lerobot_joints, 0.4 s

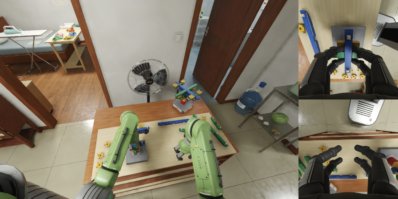R joints -7 -50 86 74 123 145 24, 377 -164 1018, -1 0 -100, -25 97 0, 31, tips 18 -23 146, 18 24 147, -18 24 147, -18 -24 147. L joints -12 -31 76 59 48 -131 73, 436 123 967, 1 -1 -100, -97 -24 0, 17, tips 18 16 146, 18 -17 146, -18 -17 146, -18 16 146. Torso joints 831. Base. Head 5 45. Camera 113 6 1681, 71 6 -70, 8 -100 0
{"right_j1.pos": -6.5, "right_j2.pos": -49.6, "right_j3.pos": 86.4, "right_j4.pos": 74.1, "right_j5.pos": 122.5, "right_j6.pos": 144.7, "right_j7.pos": 24.3, "right_grip.pos": 25, "right_thumb_x.pos": 18.4, "right_thumb_y.pos": -23.5, "right_thumb_z.pos": 146.5, "right_index_x.pos": 18.4, "right_index_y.pos": 23.5, "right_index_z.pos": 146.6, "right_middle_x.pos": -18.4, "right_middle_y.pos": 23.8, "right_middle_z.pos": 146.9, "right_ring_x.pos": -18.4, "right_ring_y.pos": -23.9, "right_ring_z.pos": 146.9, "left_j1.pos": -11.6, "left_j2.pos": -31.5, "left_j3.pos": 76.2, "left_j4.pos": 59.5, "left_j5.pos": 47.7, "left_j6.pos": -130.5, "left_j7.pos": 72.6, "left_grip.pos": 13, "left_thumb_x.pos": 18.4, "left_thumb_y.pos": 16.3, "left_thumb_z.pos": 146.5, "left_index_x.pos": 18.4, "left_index_y.pos": -16.6, "left_index_z.pos": 146.5, "left_middle_x.pos": -18.4, "left_middle_y.pos": -16.5, "left_middle_z.pos": 146.2, "left_ring_x.pos": -18.4, "left_ring_y.pos": 15.9, "left_ring_z.pos": 146.1, "t1.pos": 831.0, "forward.pos": 0.0, "left.pos": 0.0, "turn_left.pos": 0.0, "pan.pos": 4.5, "tilt.pos": 44.6}

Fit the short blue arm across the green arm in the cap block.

{"right_j1.pos": -6.5, "right_j2.pos": -49.6, "right_j3.pos": 86.5, "right_j4.pos": 74.1, "right_j5.pos": 122.5, "right_j6.pos": 144.7, "right_j7.pos": 24.3, "right_grip.pos": 25, "right_thumb_x.pos": 18.4, "right_thumb_y.pos": -23.6, "right_thumb_z.pos": 146.5, "right_index_x.pos": 18.4, "right_index_y.pos": 23.6, "right_index_z.pos": 146.6, "right_middle_x.pos": -18.4, "right_middle_y.pos": 23.8, "right_middle_z.pos": 146.8, "right_ring_x.pos": -18.4, "right_ring_y.pos": -23.5, "right_ring_z.pos": 146.8, "left_j1.pos": -11.5, "left_j2.pos": -31.5, "left_j3.pos": 76.0, "left_j4.pos": 59.5, "left_j5.pos": 47.7, "left_j6.pos": -130.4, "left_j7.pos": 72.5, "left_grip.pos": 21, "left_thumb_x.pos": 18.4, "left_thumb_y.pos": 21.3, "left_thumb_z.pos": 146.4, "left_index_x.pos": 18.4, "left_index_y.pos": -20.6, "left_index_z.pos": 146.5, "left_middle_x.pos": -18.4, "left_middle_y.pos": -20.5, "left_middle_z.pos": 146.2, "left_ring_x.pos": -18.4, "left_ring_y.pos": 21.4, "left_ring_z.pos": 146.0, "t1.pos": 830.9, "forward.pos": -0.1, "left.pos": -0.2, "turn_left.pos": 0.0, "pan.pos": 4.5, "tilt.pos": 44.6}
